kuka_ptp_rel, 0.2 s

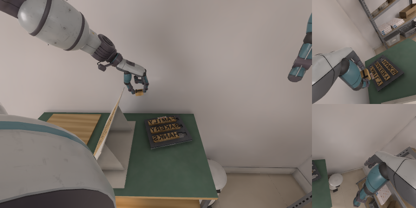R joints 118 20 -63 111 70 -113 81, 595 76 1375, 0 0 -100, 100 0 0, 119, tips 21 -14 152, 30 130 154, 6 130 155. L joints 26 127 -42 112 0 26 90, 502 589 1111, 13 0 -99, -83 55 -11, 21, tips 21 -29 153, 23 -84 155, 9 -55 79. Torso joints 508. Base. Camera 152 65 1493, 53 60 -60, 75 -66 0

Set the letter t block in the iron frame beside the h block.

R: PTP_REL {A1 0.06, A2 0.00, A3 0.08, A4 0.22, A5 0.10, A6 -0.14, A7 0.19}
L: PTP_REL {A1 -6.94, A2 -4.02, A3 7.84, A4 -2.47, A5 -6.30, A6 4.77, A7 -1.56}
L: GRIP(6.1)
